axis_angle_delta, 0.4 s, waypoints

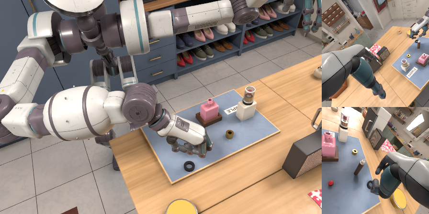R 706 308 958, 2 4 -100, 37 93 5, 8, tips 24 38 133, 26 79 135, 9 54 93. L 455 700 1233, 0 0 -100, -100 0 0, 119, tips 21 14 152, 30 -130 154, 6 -130 154. Camera 1145 214 1606, -71 3 -70, 13 99 -8

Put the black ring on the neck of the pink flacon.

right position: 1.2 -0.7 -4.6; rotation: 0.00 0.00 1.00 1.0; gripper: 2.8; thumb: 0.0 -1.3 0.0; index: -0.2 1.3 0.0; middle: 0.0 -0.1 0.0
left position: 0.1 0.0 0.0; rotation: 0.54 0.81 -0.24 0.1
